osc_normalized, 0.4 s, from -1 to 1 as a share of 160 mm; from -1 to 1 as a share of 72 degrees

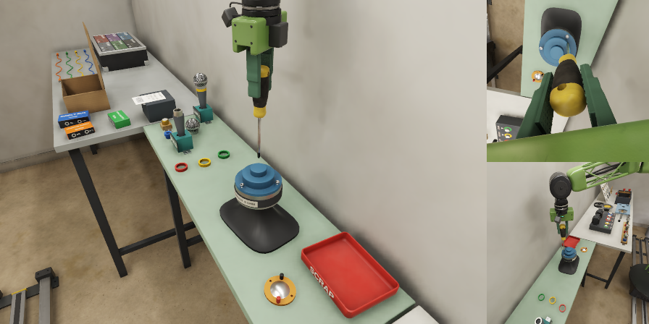R 1031 -92 305, 0 0 -100, 99 -16 0, 32. Base. Camera 504 -286 530, 75 33 -57, 39 -92 -2

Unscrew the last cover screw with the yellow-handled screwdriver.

[-0.006, 0.039, 0.001, -0.005, 0.004, -0.484, 1.00, 0.000, 0.000, 0.000]
